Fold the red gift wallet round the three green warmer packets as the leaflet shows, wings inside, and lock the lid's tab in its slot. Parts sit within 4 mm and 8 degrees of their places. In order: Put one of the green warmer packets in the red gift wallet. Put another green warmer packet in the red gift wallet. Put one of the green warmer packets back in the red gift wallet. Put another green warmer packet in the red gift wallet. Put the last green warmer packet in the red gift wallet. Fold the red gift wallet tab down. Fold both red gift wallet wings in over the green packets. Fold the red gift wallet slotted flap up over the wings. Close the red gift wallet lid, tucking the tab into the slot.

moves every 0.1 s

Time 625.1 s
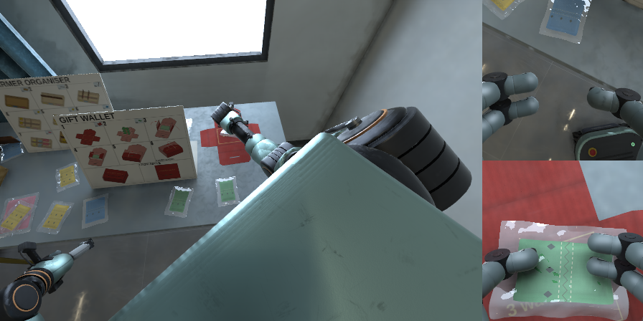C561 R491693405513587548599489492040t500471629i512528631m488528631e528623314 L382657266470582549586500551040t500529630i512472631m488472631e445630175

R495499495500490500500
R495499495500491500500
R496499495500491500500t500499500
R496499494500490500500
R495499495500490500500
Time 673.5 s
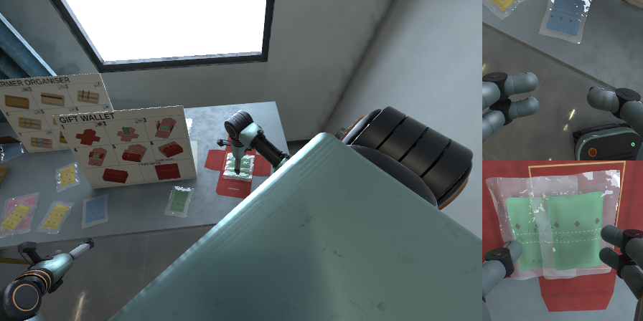C560 R497686354500600501514499599067t500456646i512541647m488541647e552630296 L382657266470582549586500551040t500529630i512472631m488472631e444630175

R501503499
R501506499t500496500
R501509499
R500510499
R500509499
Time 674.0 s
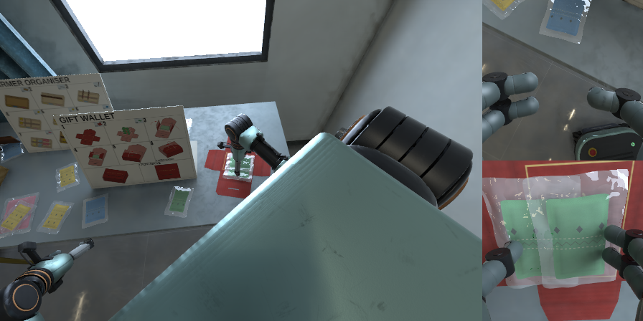C560 R497690354500600500514499599074t500454646i512545647m488545647e552630295 L382657266470582549586500551040t500529630i512472631m488472631e444630175

R501505500
R501501500
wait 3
Rt500499500i500501500m500501500
R500500498t500490500i500510500m500509500
R500500497t500489499i500511500m500511499
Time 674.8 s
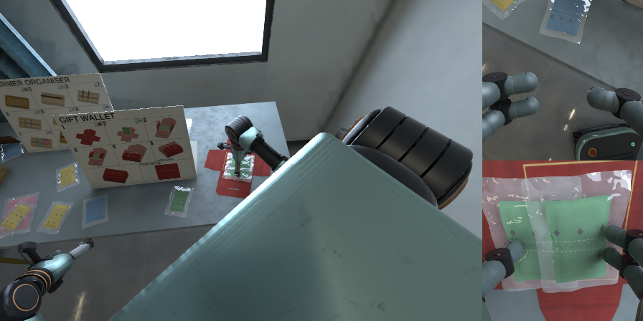C560 R497691354500600501514499599077t500452646i512547647m488546647e551630295 L382657266470582549586500551040t500529630i512472631m488472631e444630175

R500500496t500489499i500511500m500511499
R500500496t500491499i500507499m500509499
R500500496t500494499
R500500496m500502500
Rt500499499i500497500m500497500
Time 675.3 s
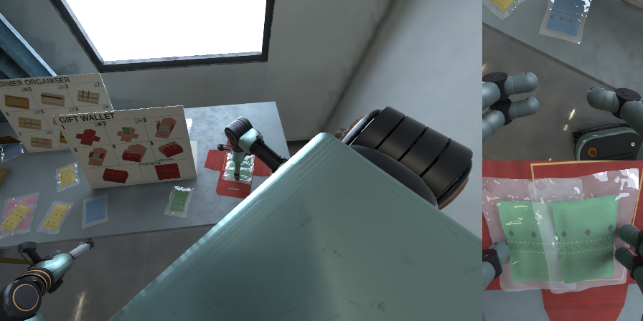C560 R497691352500600501514499599100t500441645i512558646m488558646e551630294 L382657266470582549586500551040t500529630i512472631m488472631e444630175

Rt500501500i500495501m500496501
Rm500495501
Rt500503501m500496501
Rt500503501i500497500m500496500
Rt500504501
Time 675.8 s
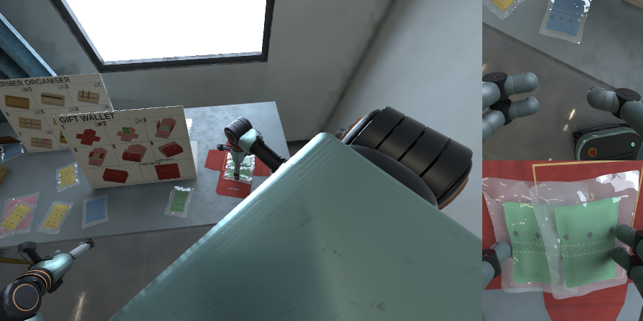C560 R497691352500600501514499599094t500443645i512555647m488554647e551630294 L382657266470582549586500551040t500529630i512472631m488472631e444630175

Ri500498500m500499500
Rt500503500
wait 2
Rt500502501
Rm500501500
hold
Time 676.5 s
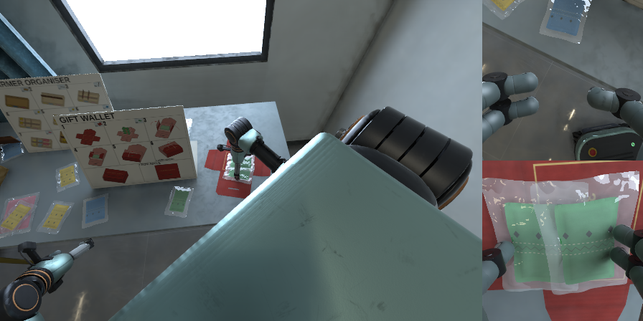C560 R497691352500600501514499599090t500446646i512553646m488553647e551630294 L382657266470582549586500551040t500529630i512472631m488472631e444630175

R501498499
R501495499
R501492499
R500491499i500501500
R500492499t500492500i500508500m500507500
